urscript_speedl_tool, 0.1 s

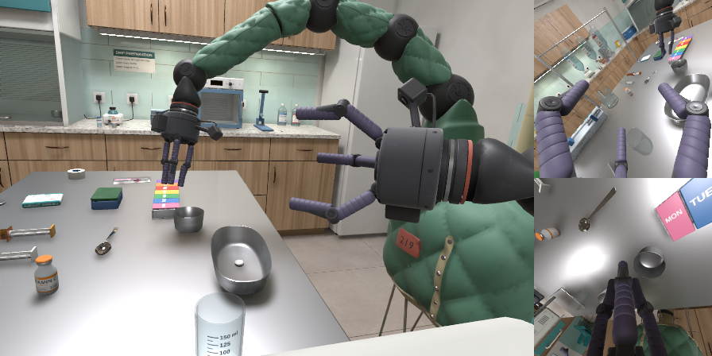R -198 218 713, -8 93 -37, -14 36 92, 28. L 48 82 387, -89 7 44, 45 14 88, 102. Camera 343, 2 27 96, 100 -6 0

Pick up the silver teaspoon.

speedl(in_tool([0.102, -0.014, 0.049, -0.36, 0.09, -0.56]), a=5) # right
rq_move(185) # right
speedl(in_tool([0.000, 0.000, 0.000, 0.00, 0.00, 0.00]), a=5) # left
rq_move(0) # left
